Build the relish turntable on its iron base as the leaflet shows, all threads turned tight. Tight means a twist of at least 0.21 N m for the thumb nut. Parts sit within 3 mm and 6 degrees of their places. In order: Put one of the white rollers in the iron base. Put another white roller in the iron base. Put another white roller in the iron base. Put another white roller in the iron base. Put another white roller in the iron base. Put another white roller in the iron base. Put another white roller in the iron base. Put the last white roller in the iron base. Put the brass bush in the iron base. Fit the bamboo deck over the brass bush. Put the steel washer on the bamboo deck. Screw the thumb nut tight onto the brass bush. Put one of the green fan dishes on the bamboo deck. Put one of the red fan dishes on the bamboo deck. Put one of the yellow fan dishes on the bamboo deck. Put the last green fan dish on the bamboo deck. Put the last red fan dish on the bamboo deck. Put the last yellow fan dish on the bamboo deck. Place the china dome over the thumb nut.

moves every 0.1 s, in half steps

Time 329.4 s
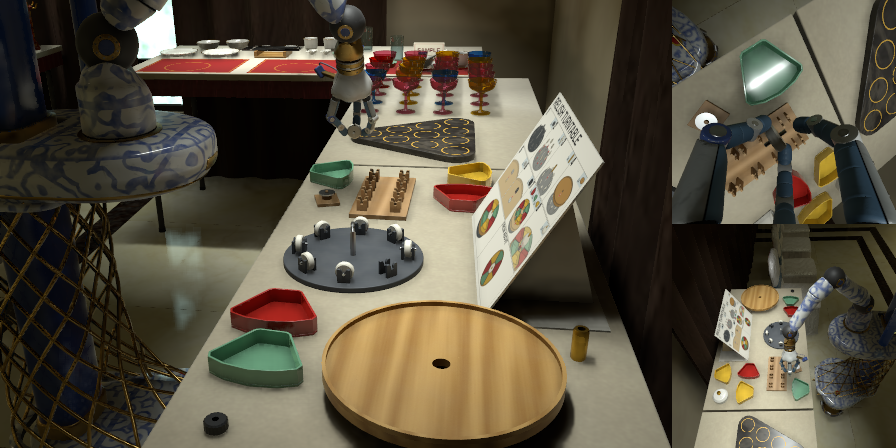C522 R510604642506594533594483530032t500475646i518510645m478514646e452487603

hold
hold
hold
hold
B502497500
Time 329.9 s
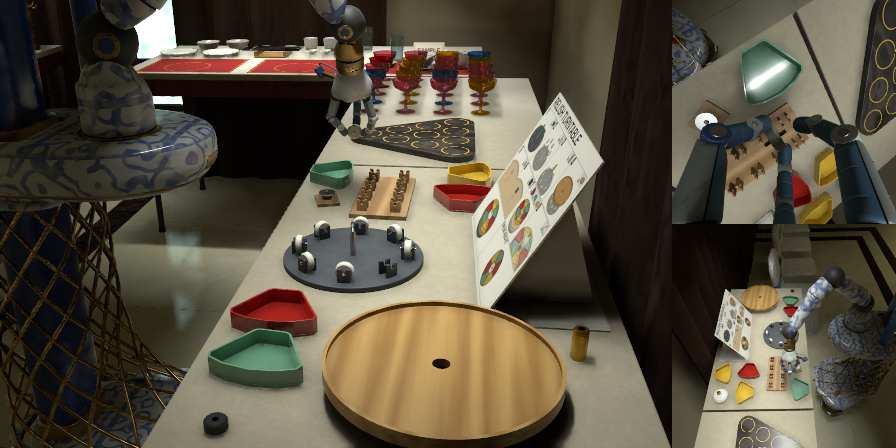C522 R510604642506594533594483530032t500475646i518510645m478514646e452487604

B507490500
B513480501
B519472501
B524464500
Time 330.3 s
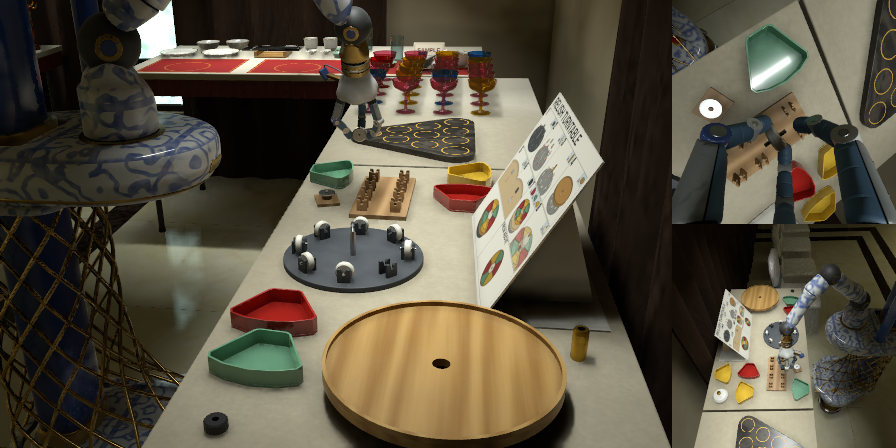C522 R514604634506594533594483530032t500475646i518510645m478514646e456487595

B528458500
B532453500
B535449501
B537446501
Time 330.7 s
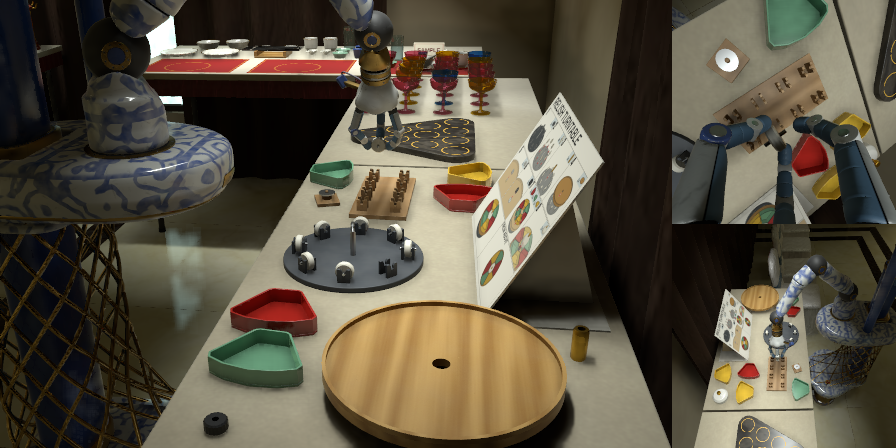C522 R524604612506594533594483530032t500475646i518510645m478514646e466487573

B538444501
B537444500
B536446500
B534450500
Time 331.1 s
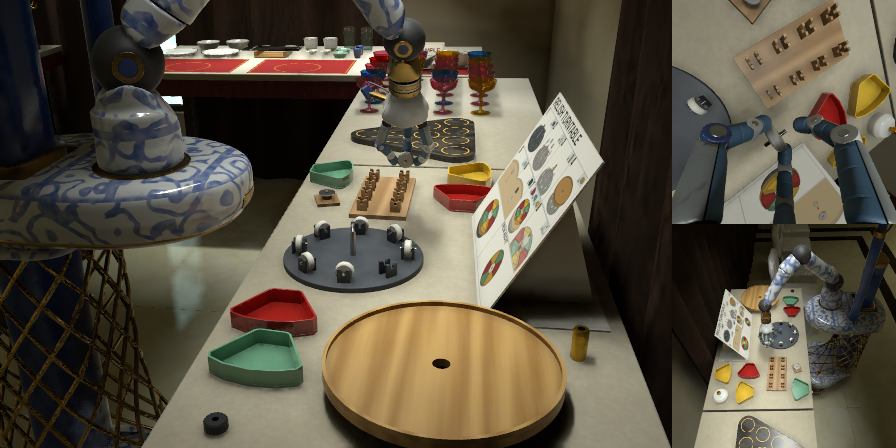C522 R536604586506594533594483531032t500475646i518510645m478514646e478487547

B532454501
B528459501
B523466500
B517474500
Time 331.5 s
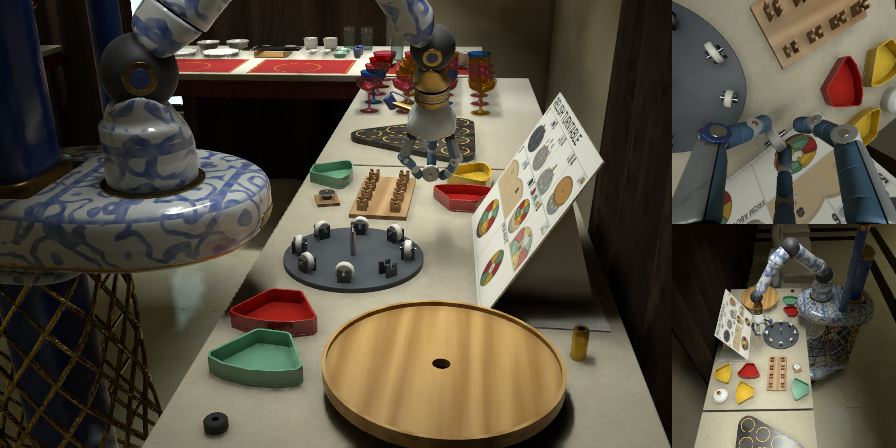C522 R545604566506594533594483531032t500475646i518510645m478514646e487487527

B512482500
B506491500
hold
hold
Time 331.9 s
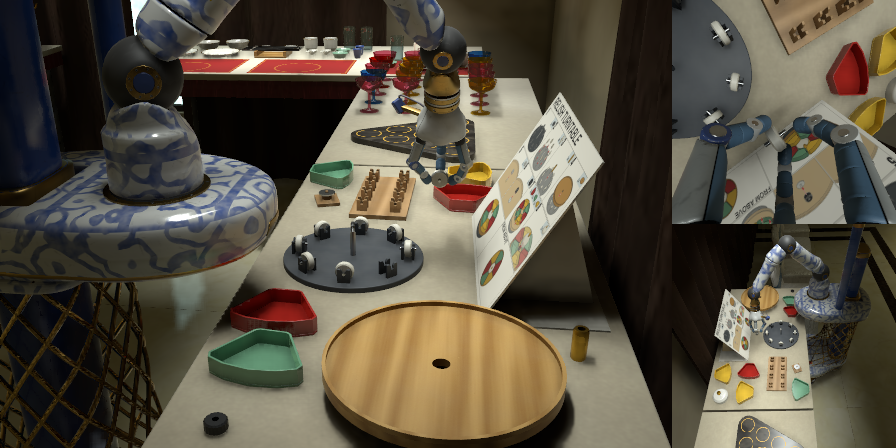C522 R547604561506594533594483531032t500475646i518510645m478514646e490487522

R485510482500488500500
R471522460500476500500
R456532440500462500500
R444540428500452500500
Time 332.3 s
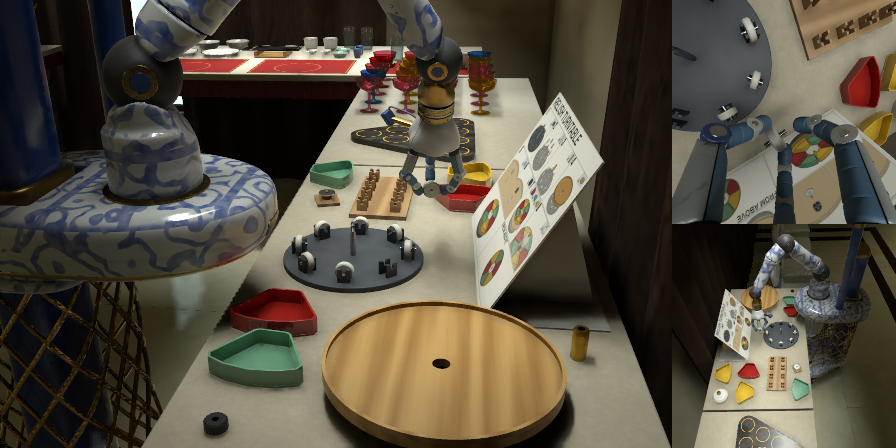C522 R543607555502594534589483542032t500475646i518510645m478514646e491487516

R438546419500448500500t500505498i498499499m504495498
R438546417500448500500i497498498m505494498
R437546419500448502500t500506498m506494497
R441544424500450502500t500506498i497498498m507493497
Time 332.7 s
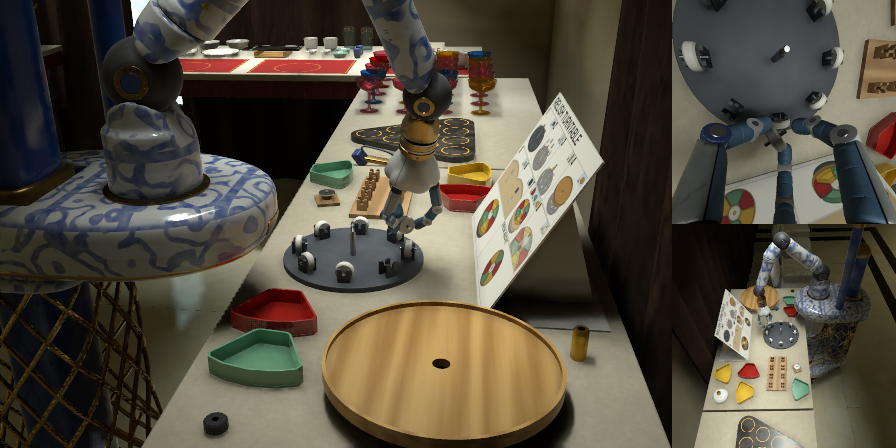C522 R529618538490594532567482572030t500476646i516509644m479514646e495490503

R454534440498460502500i497499499
R467522461498472500500t500506498
R483512480498486500500
Ri501500501m505493498
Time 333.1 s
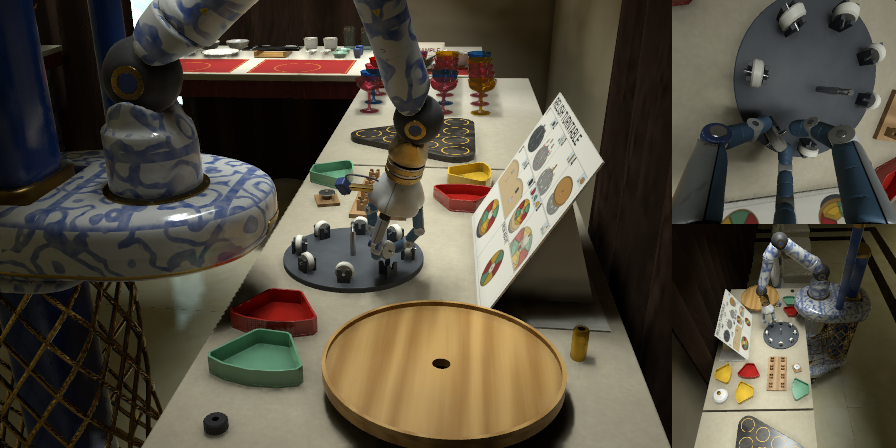C522 R519624526481594528545483588027t500476646i513508643m480514646e496493497

Rt500504499i504502502m502495499
Rt500503499i505502502m502496499
hold
hold
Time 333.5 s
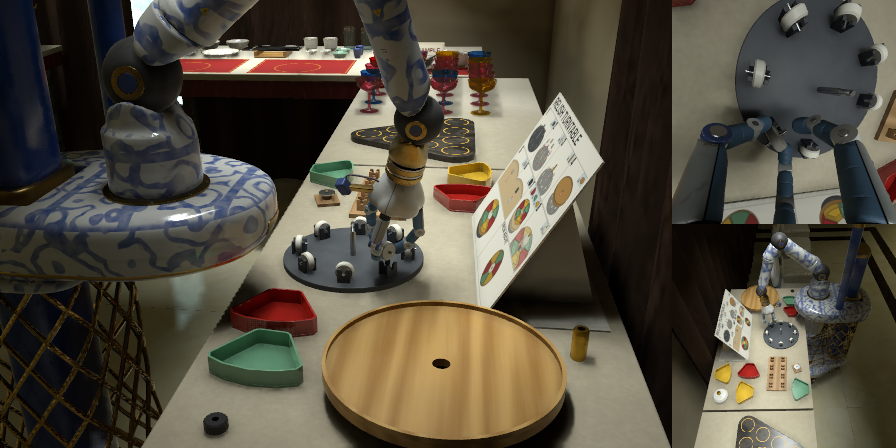C522 R519624526481594527545483588031t500476646i518510645m479514646e496493498

hold
R500498498
hold
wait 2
R502506502
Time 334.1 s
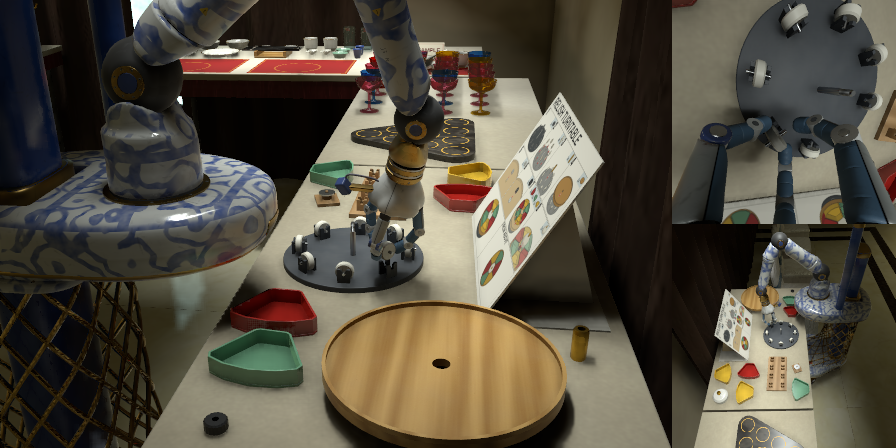C522 R519624526481594528545483588031t500476646i518510645m479514646e496492498

R504512501500498498500
hold
hold
R500500500
hold
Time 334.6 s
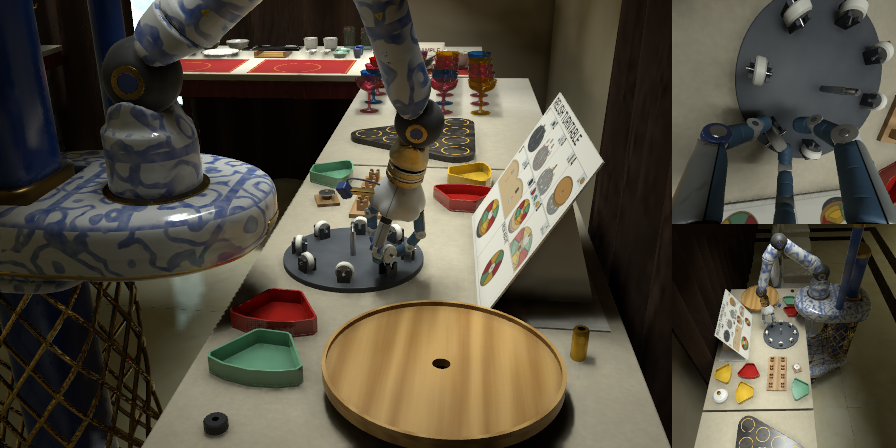C522 R520626526482594527544483588031t500476646i518510645m479514646e497494498

hold
R500502500
R500508500
R500512500
R500514500
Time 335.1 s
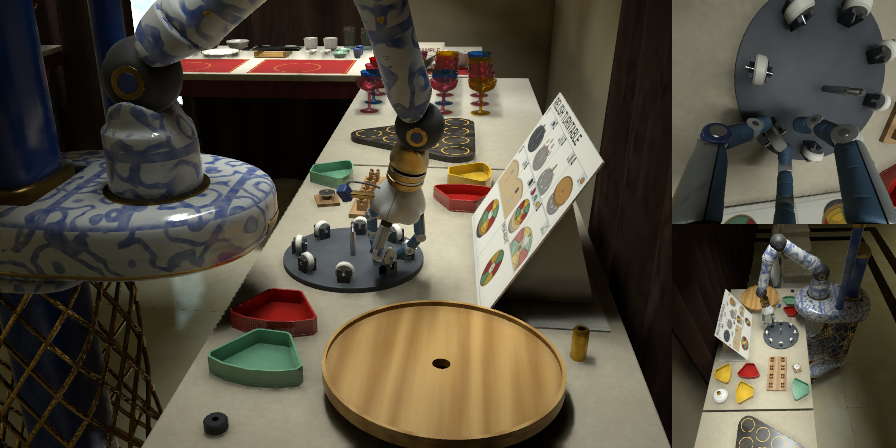C522 R520627526482594527544483588031t500476646i518510645m479514646e498495498

R500516500
R500518500
R500514500
R500508500t500503499m502496499
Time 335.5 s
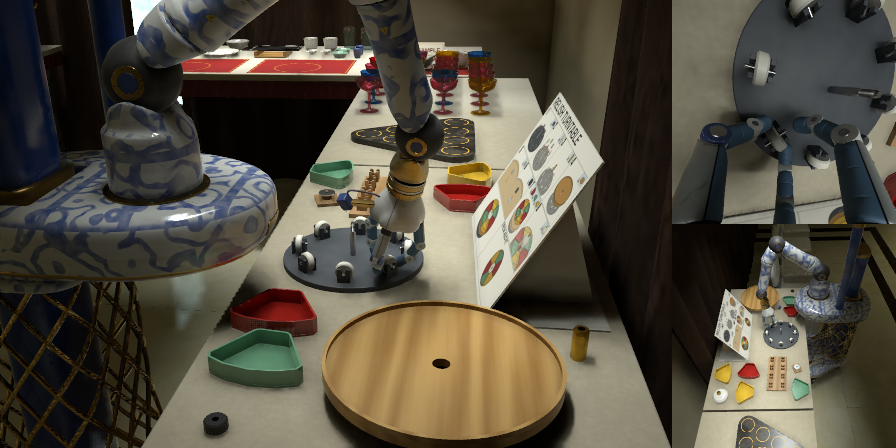C522 R520631526482594527544483588031t500475646i518510645m479514646e500498497

Rt500501500m501499500
Rt500499500m500501500
R500500500i501501500m499501500
Rt500498500i502501500m498501500
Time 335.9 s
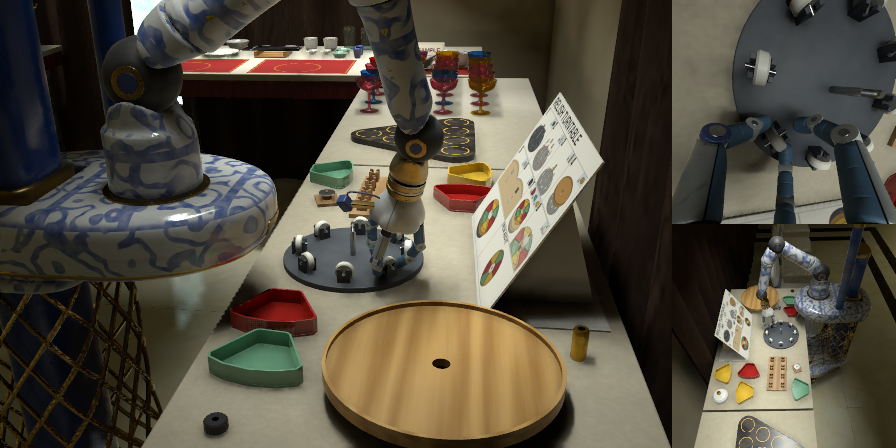C522 R520632526482594527544483588033t500474646i518510645m478515647e500498497

Rt500497500i503502500m497501500
Rt500495500i506504501m495502500
Ri507504501m496501500
hold
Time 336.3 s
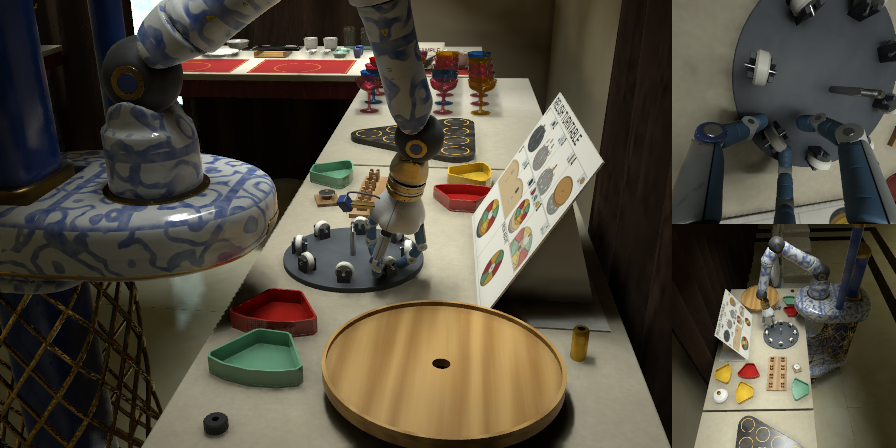C522 R520632527482594527544483588042t500470646i523513646m474516647e500498497

Ri504502501
hold
hold
R500476500i501501500
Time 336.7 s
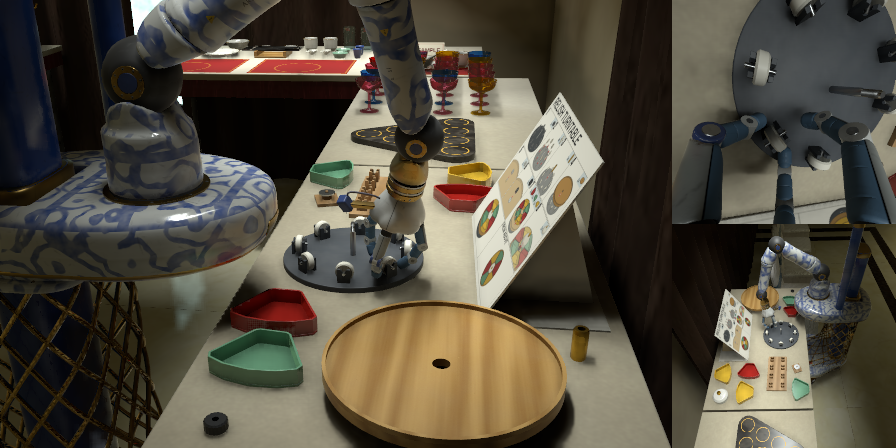C522 R520631527482594527544483588046t500469646i526515647m473516647e500498497

R500454500m499499500
R500448500
R500454500e473466510
R500472500
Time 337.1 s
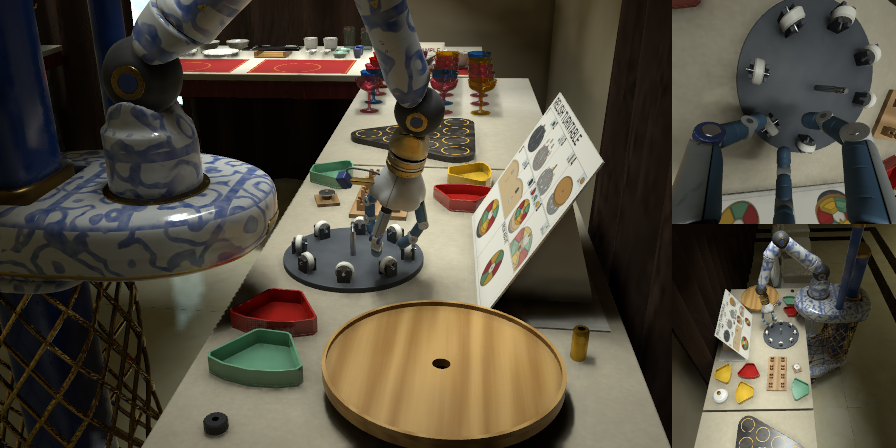C522 R520621527482595527544483588047t500469646i527516646m473515647e495490499

R500490500
hold
hold
B501499500
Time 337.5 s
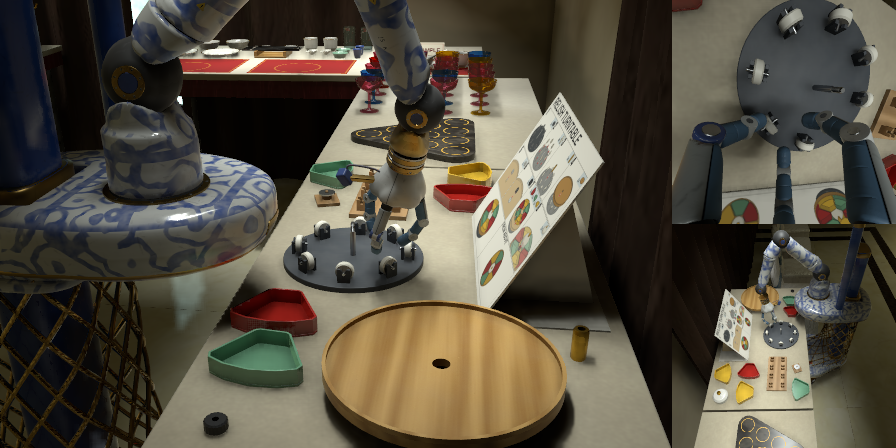C522 R520620526482594527544483588047t500469646i527516646m473515647e494490499

B506499500
B513498500
B516498500
B512498500
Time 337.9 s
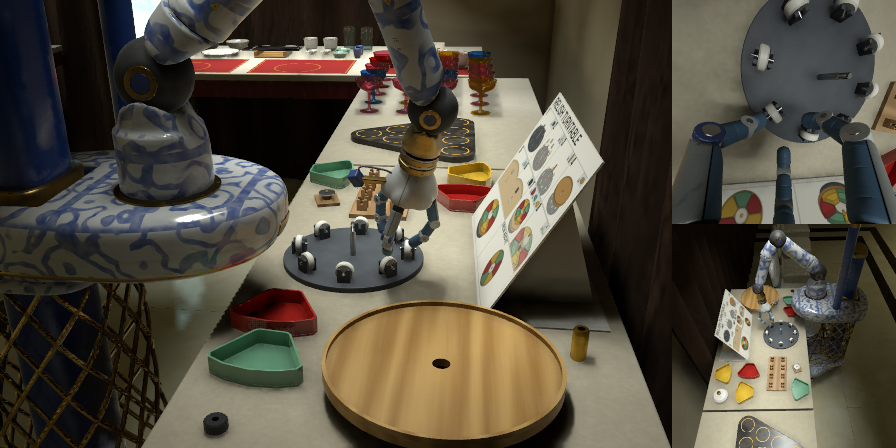C522 R524621525482594527544483588047t500469646i527516646m473515647e498490497

hold
hold
hold
hold
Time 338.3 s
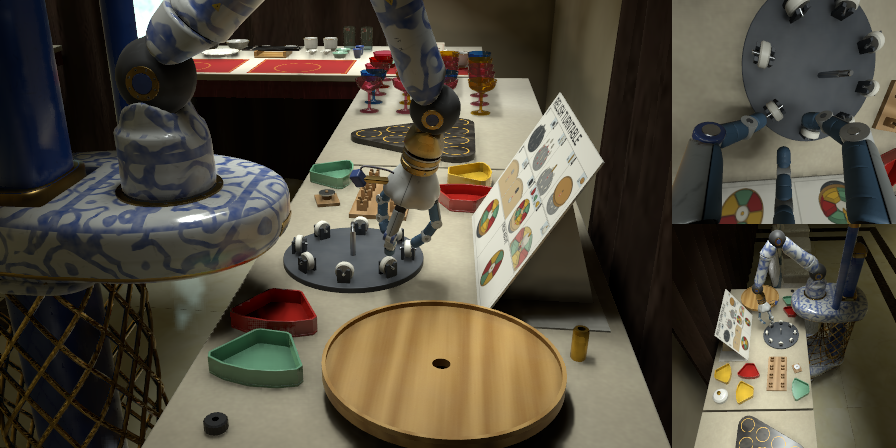C522 R525620525482594527544483588047t500469646i527516646m473515647e499490497

R507496479498496498500t500502500i498499500m502499500
R515490453495492497500m503499499
R525492425495488495500t500505499i493496498m508496498
R531494404493484493500t500499500i500500501m501500500
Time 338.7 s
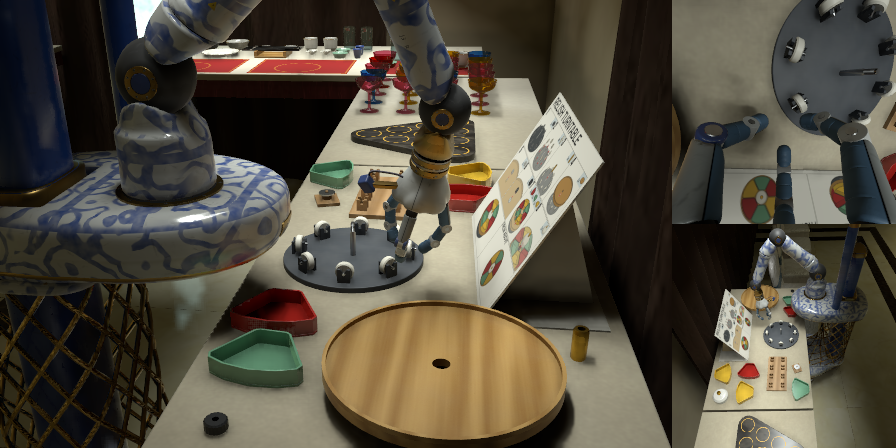C522 R529619512483596523537485591039t500472646i524514646m477513646e498489494

R535498391491482493500t500503499i496498499m504498499
R537498387491480493500t500500501i501501501m498501501
R539500387491480491500t500503500i497498499m503498500
R543500388490480489500t500499501i501500501m498501501
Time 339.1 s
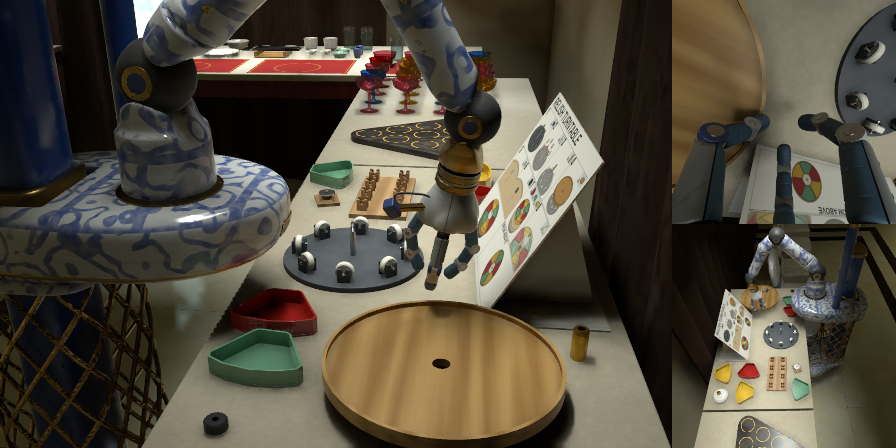C522 R537619487486598514523489597037t500473646i523513646m478513646e498491485

R550500395490480489500t500499500
R557500400490480489500
R573500409490478489500
R587500423492478489500e525544482
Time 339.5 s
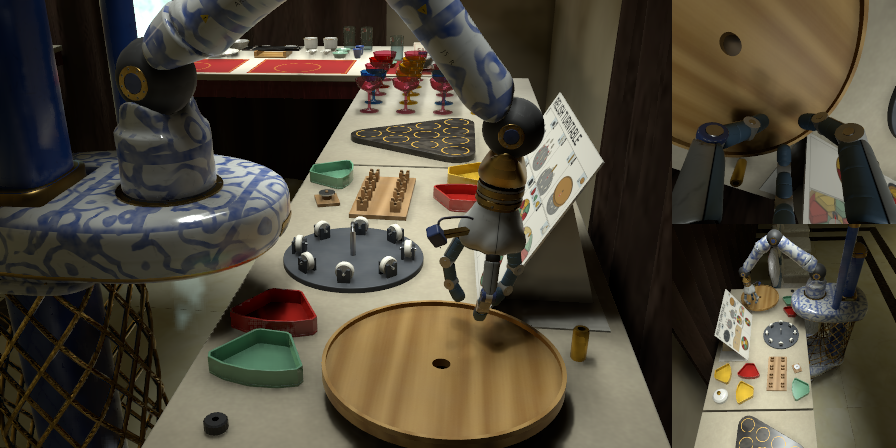C522 R548619468490599507508494599040t500472646i524513647m476514647e501497478

R603502449492482489500
R614502476494482489500
R617504496494484489500
R610506507494488491500
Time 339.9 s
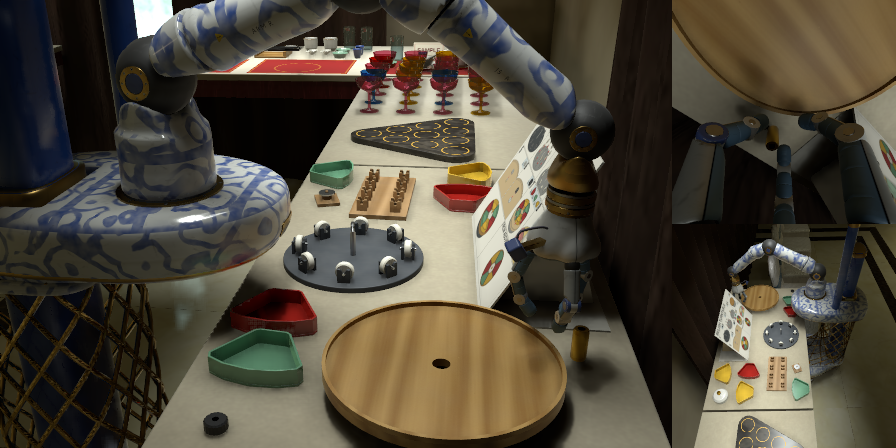C522 R571619460496600502495498600040t500472646i524513647m476514647e509511477

R586512509497490492500
R556518507499494492500
R529512505499498494500
hold
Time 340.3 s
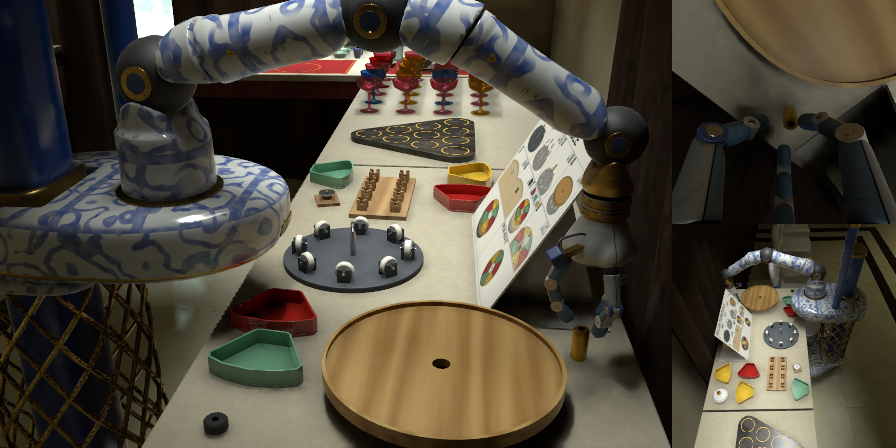C522 R585622461500600500490500599040t500472646i524513647m476514647e514523478

hold
hold
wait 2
R500500502
hold
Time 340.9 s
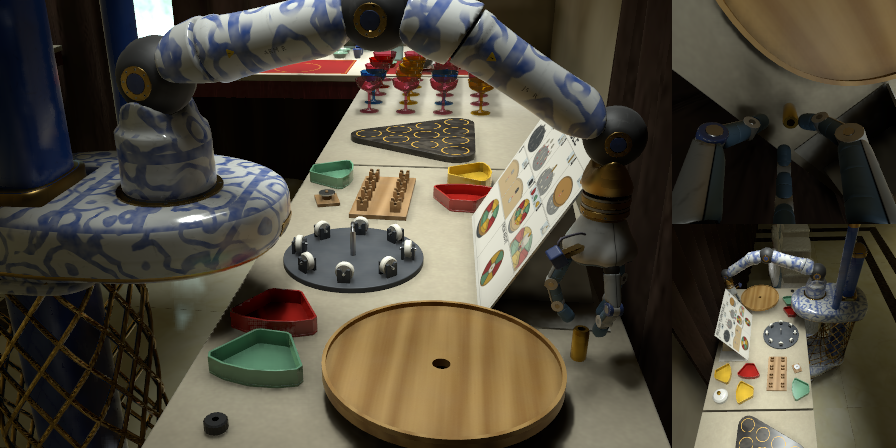C522 R585622461500600500490500599040t500472646i524513647m476514647e514523478

R500500502
hold
hold
R494500503500510500500
R493498507500520500500
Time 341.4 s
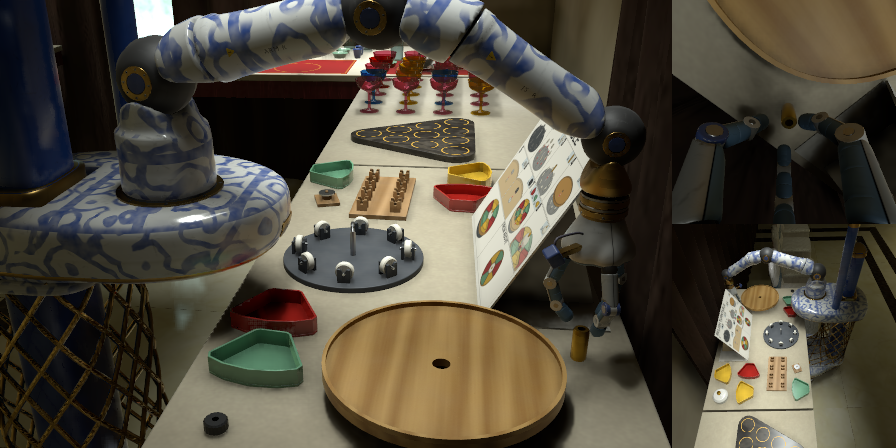C522 R584622461500600500495500600040t500472646i524513647m476514647e514522479

R491498507500522500500
R493498505500520500500
R496498503500512500500
hold
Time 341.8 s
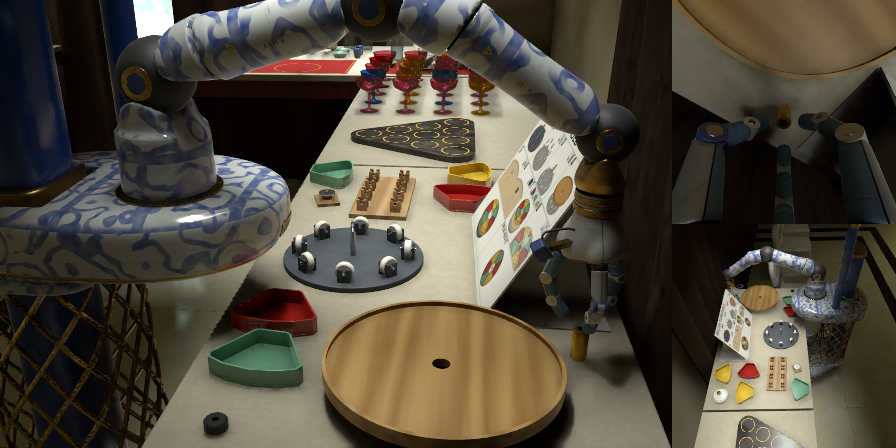C522 R583621463501600500507500600040t500472646i524513647m476514647e514520480

hold
R498500500
hold
hold
R500516500
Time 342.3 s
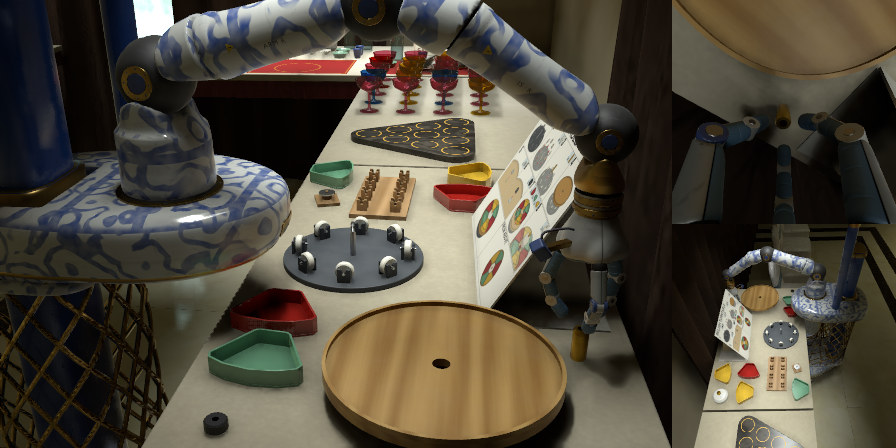C522 R583621463500600500506500600040t500472646i524513647m476514647e514520480

R500532498
R502538498
R500534500
R500520500
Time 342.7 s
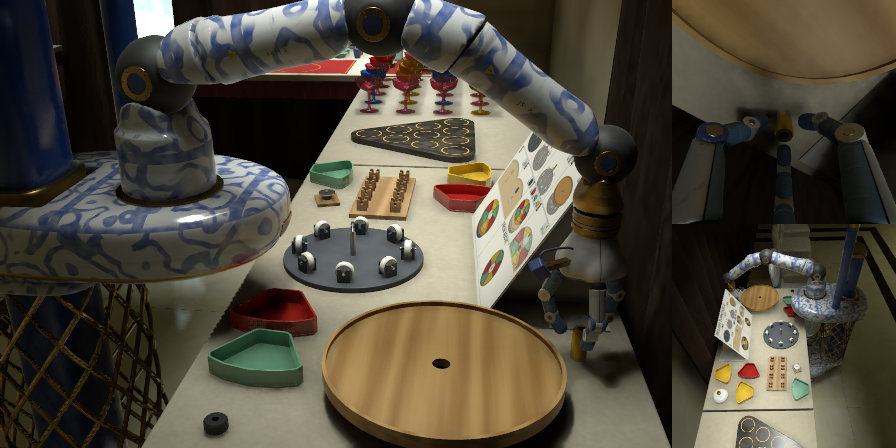C522 R583628462500600500506500600040t500472646i524513647m476514647e515525480

hold
hold
Rt500502500i497498500m502499500
Rt500508500i492496500m507496500
Rt500512500i489494500m510494500
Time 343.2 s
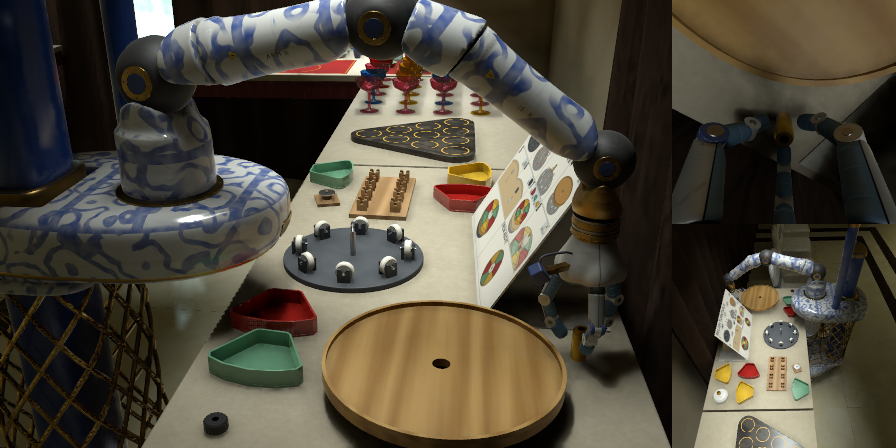C522 R583630462500600500506500600036t500474646i522512647m477513647e515526479

Rt500512500i493496500m511494500
Rt500505500i494497499m505497500
Ri498499499m501499499
Rt500504498i492495496m505497497
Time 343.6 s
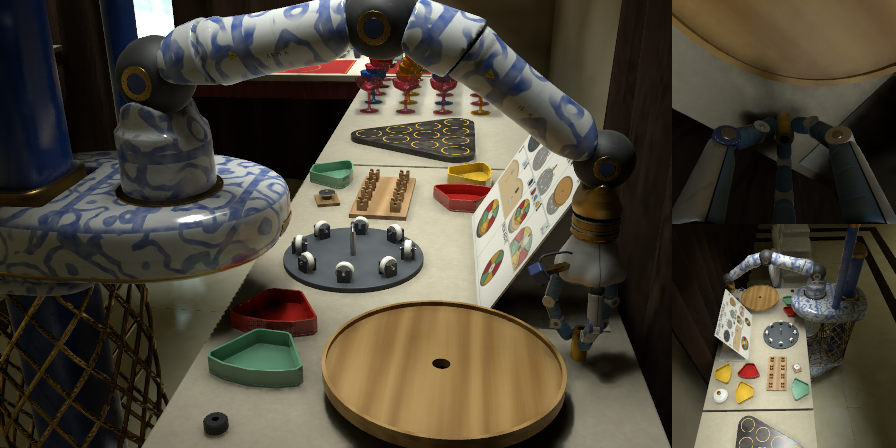C522 R583630462500600500506500600020t500483647i515509647m485509647e515526479

Rt500508496i487492493m510494494
Rt500511495i485491492m514492493
Rt500510495m513493493
hold
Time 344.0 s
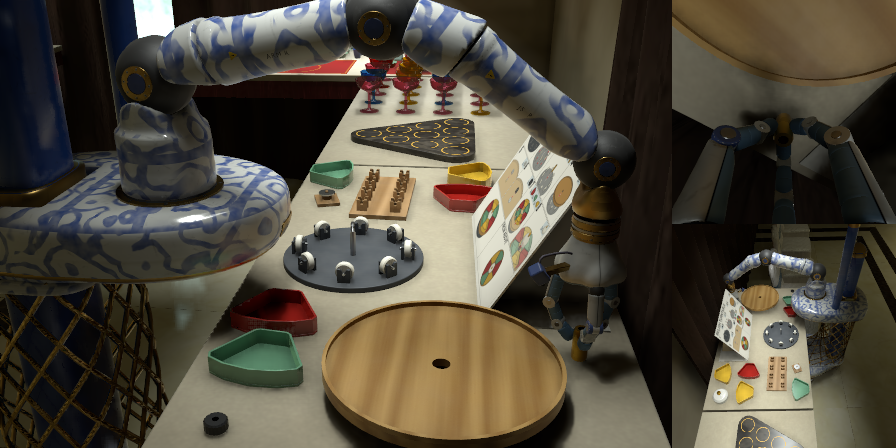C522 R583630462500600500506500600017t500484646i514508646m486508646e515526479

Rt500507497i491495495m508496496
hold
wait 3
R498498500
hold
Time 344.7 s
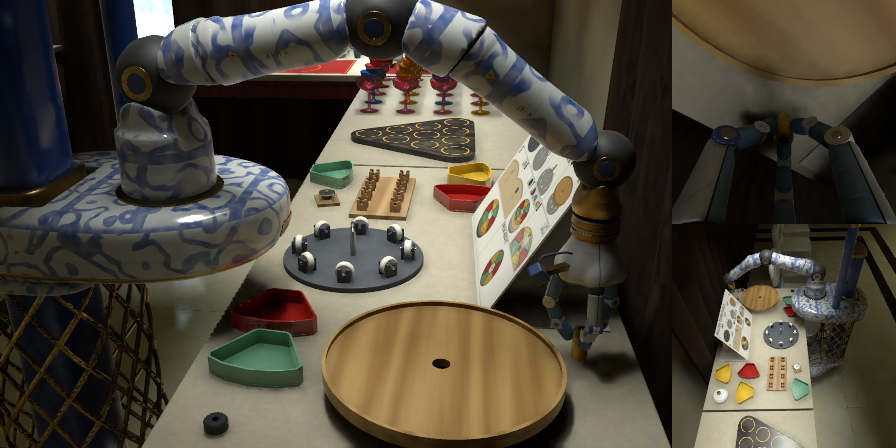C522 R583630462500600500506500600017t500484646i514508647m486508646e515525479

hold
hold
R493474497
R483446495
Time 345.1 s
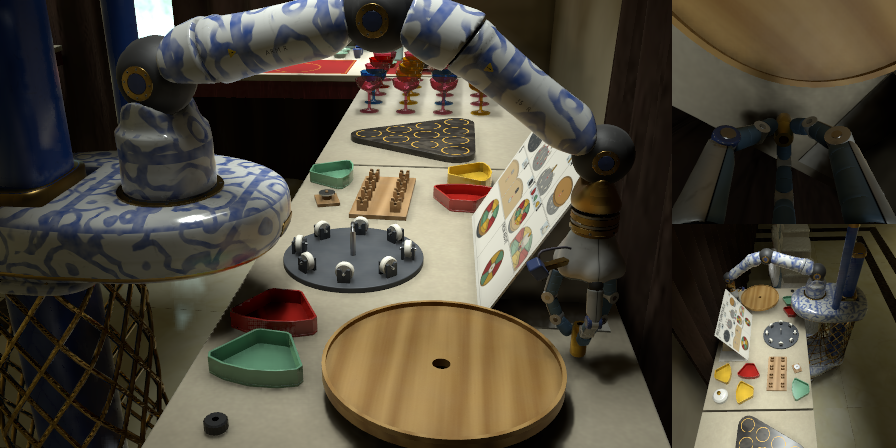C522 R583628462500600500506500600017t500484646i514508647m486508646e515523479

R455430487
R427430487500500502500
R412432510t500508496i489493494m510494495
R415438536t500510495i487492493m511493494
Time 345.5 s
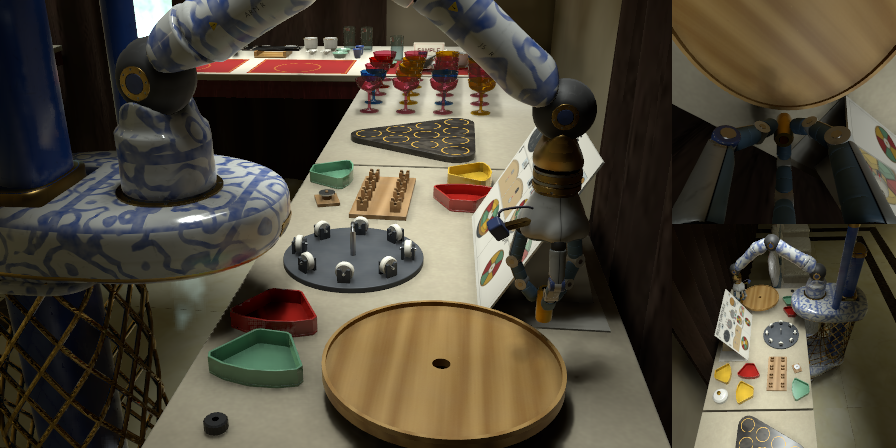C522 R567612463501600500507500600017t500484646i514508646m486508646e505503479

R434452545m512493494
R458468539
R479484522
hold
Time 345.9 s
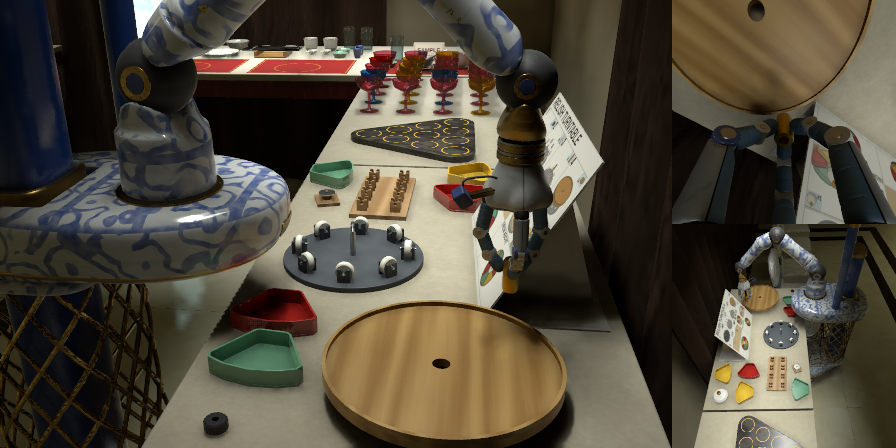C522 R559606469500600500507500600017t500484646i514508646m486508646e498491483

R500498502
hold
hold
hold
B499501500
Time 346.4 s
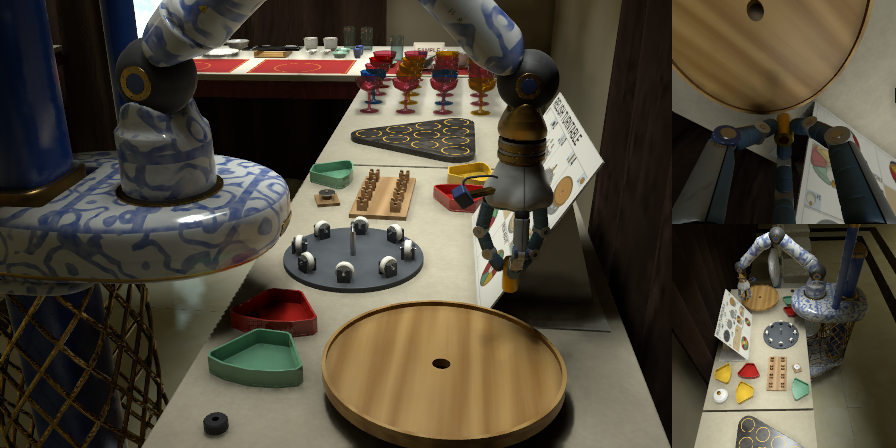C522 R559606469500600500507500600017t500484646i514508646m486508646e498491483

B495504500
B489510500
B483515500
B478519500
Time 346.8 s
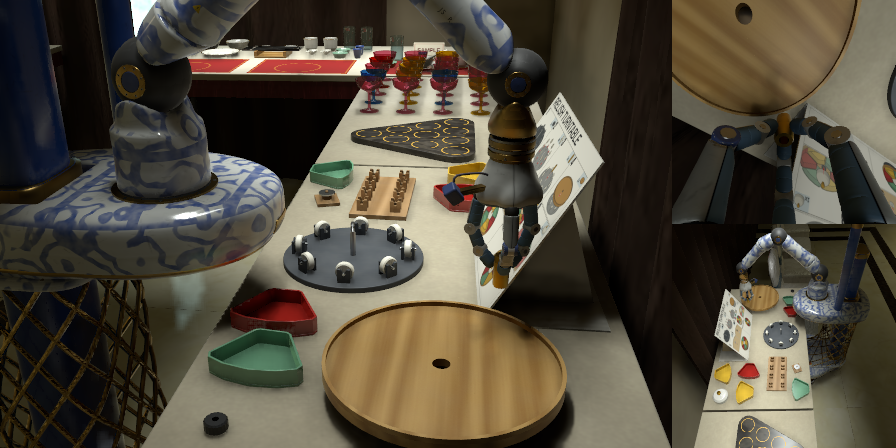C522 R556606474500600500507500600017t500484646i514508646m486508646e494492487

B474523501
B471526501
B468529500
B465531500
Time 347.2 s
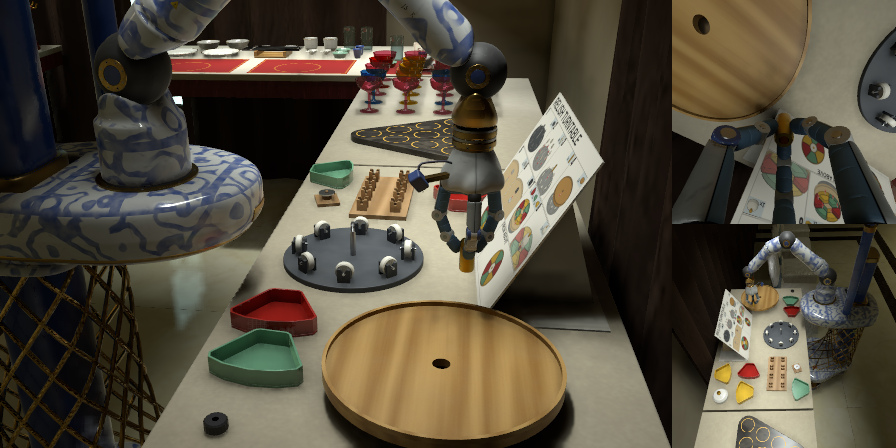C522 R545606487500600500506500600017t500484646i514508646m486508646e484492501

B463532500
B463532500
B464532500
B466531501
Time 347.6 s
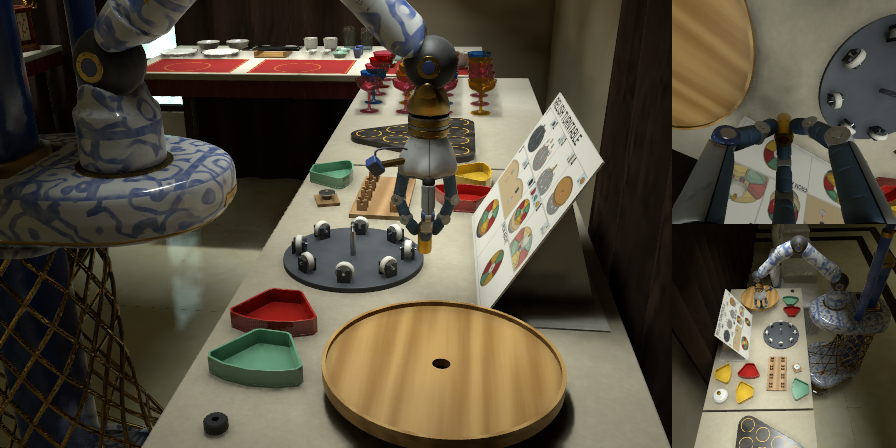C522 R533606501500600500506500600017t500484646i514508646m486508646e470492517

B468528501
B471525500
B475522500
B479519500
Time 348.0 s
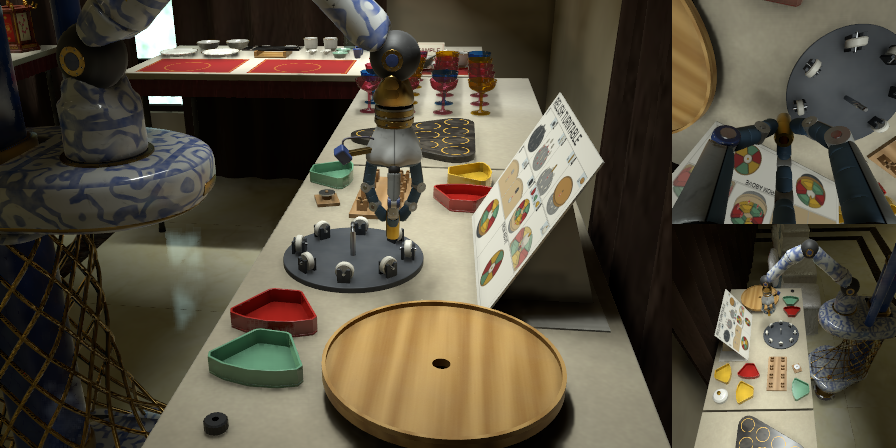C522 R521606517500600500506500600017t500484646i514508646m486508646e460492530

B484514500
B490509500
hold
hold
